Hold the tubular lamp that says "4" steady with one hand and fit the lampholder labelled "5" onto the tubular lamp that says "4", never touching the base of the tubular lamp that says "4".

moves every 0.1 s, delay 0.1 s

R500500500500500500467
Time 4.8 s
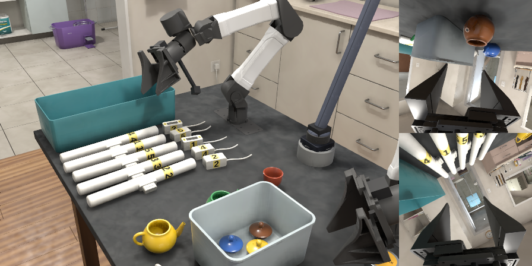C529 R467613518434533433563477426075 L560630382415552508487494401075

R503508499503501494500
R508520498509502485500
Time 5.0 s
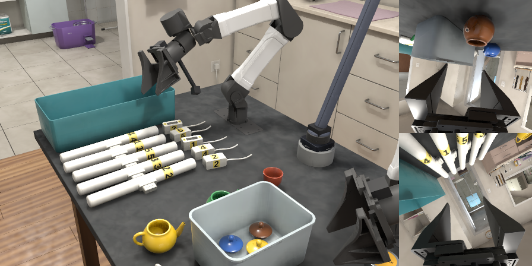C529 R467614518434535433562476426051 L560630382415552508487494401075

R516531500516503477500
R526536504523502472500
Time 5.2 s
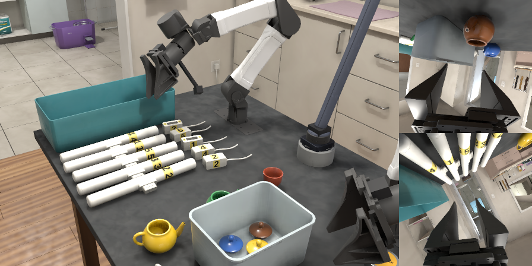C529 R469620518439550439557475422042 L560630382415552508487494401075

R535536511529501470500
R540529517532499472500
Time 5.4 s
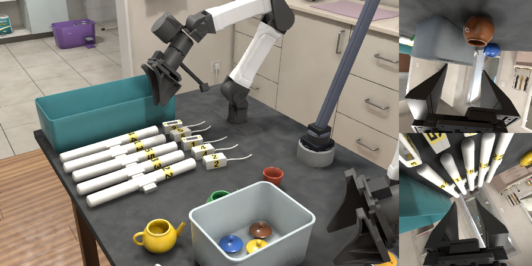C529 R475627519451571450552478417042 L560630382415552508487494401075

R540522522533497475500
R536517525531494480500
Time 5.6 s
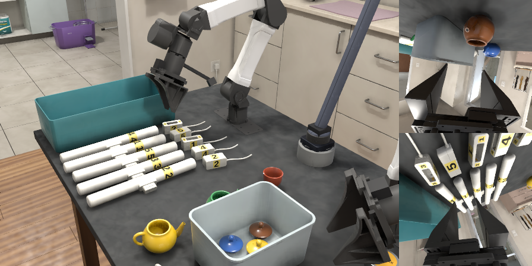C529 R483632523465587467550488414042 L560630382415552508487494401075

R527519521525494486500
R515524512514496492500
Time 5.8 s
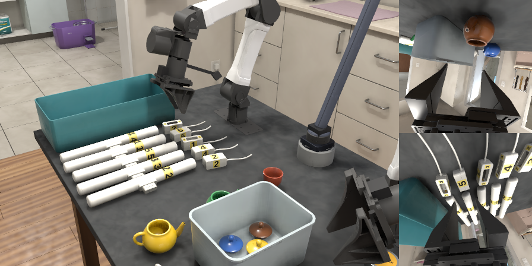C529 R489635528476595482552497415042 L560630382415552508487494401075

R505523504506498497500
R502520501
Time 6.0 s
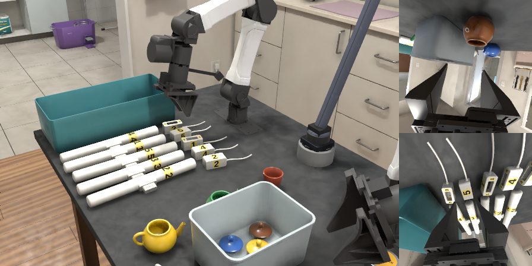C529 R490640529478596486553500415042 L560630382415552508487494401075

R501513500
R500508500
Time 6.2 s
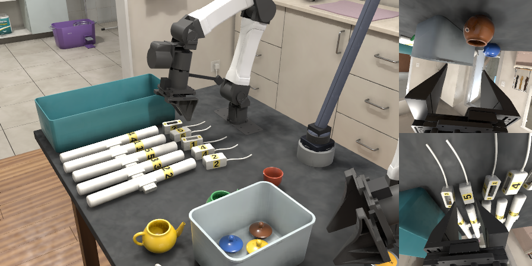C529 R490642528478597486553500415042 L560630382415552508487494401075

R500505501
R500503500
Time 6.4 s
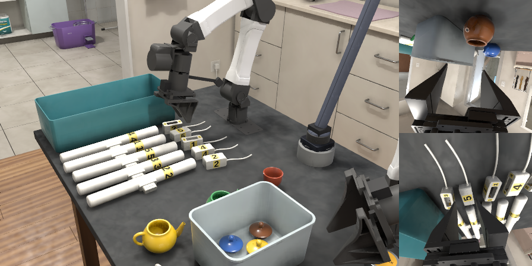C529 R490643528478597486553500415042 L560630382415552508487494401075

hold
hold
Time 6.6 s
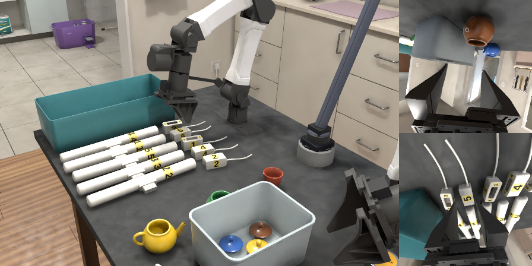C529 R490643528478597486553500415042 L560630382415552508487494401075

R499503500
R497510498500499502500
R494518495500498504500
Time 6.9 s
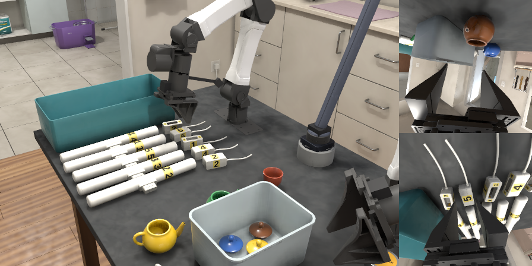C529 R490644528478597486553500415042 L560630382415552508487494401075

R492524494500497504500
R491525494499498503500
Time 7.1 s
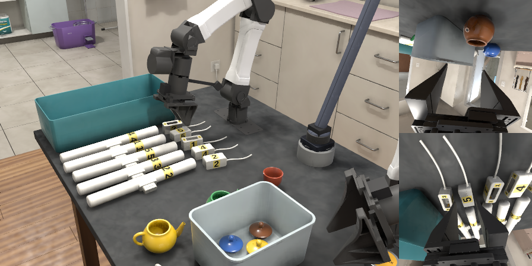C529 R489647527475596486554501416042 L560630382415552508487494401075

R493523496
R496520497
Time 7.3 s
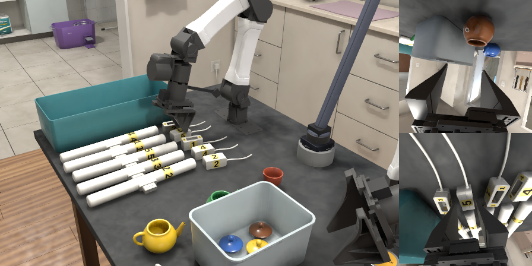C529 R487652526474595485555502417042 L560630382415552508487494401075

R499515498
R500509500
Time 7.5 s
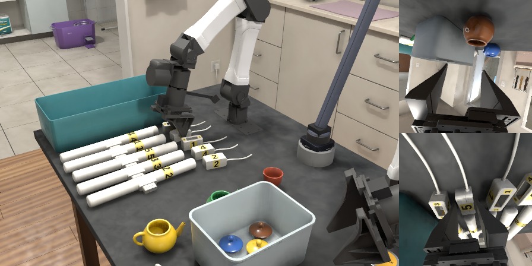C529 R486655525474595484555502417042 L560630382415552508487494401075

hold
hold
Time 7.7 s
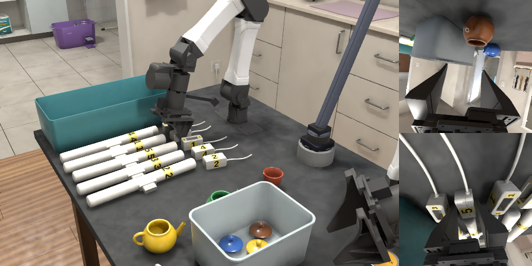C529 R486656525474595484555502417042 L560630382415552508487494401075

R501501500500501501473
R500501500499502501500
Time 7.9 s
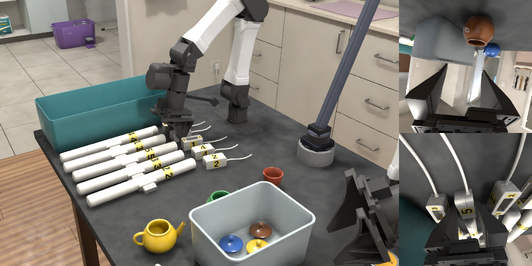C529 R486656525473595484555502417040 L560630382415552508487494401075

R500501501
hold
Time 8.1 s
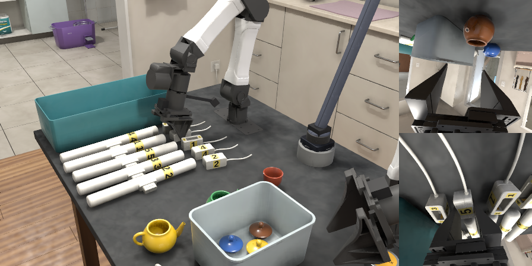C529 R486656525473595484554501416029 L560630382415552508487494401075

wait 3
R498485499500500501500 L493491503501503497500
R496468495 L485482506503506495500
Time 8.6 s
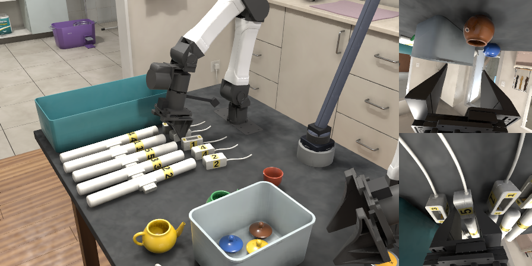C529 R486656525473595484554502416029 L559630383415552509486494401075

R495457483500498500500 L476473511503510492500
R497457469500496500500 L472472516502512490500
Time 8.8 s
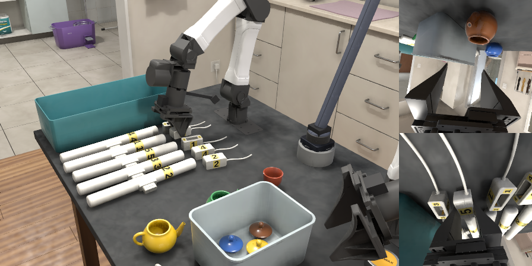C529 R485650524473595484554502416029 L556626384418555513482496402075

R501466455500494499500 L468478523502514488500
R505477447500493499500 L466487528501514488500
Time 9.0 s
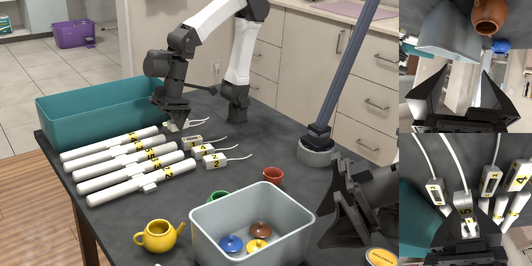C529 R485642517473595483557502418029 L550621387423560521473499404075

R510488441500493499500 L465495533500514489500
R515493441500493499500 L466498537498513490500
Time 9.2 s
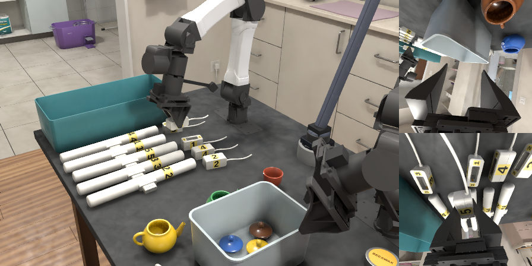C529 R486638507475595482561501421029 L543619392430566528465501407075

R521496443500493499500 L469500539497512491500
R527497444500493499500 L469502541497512492500
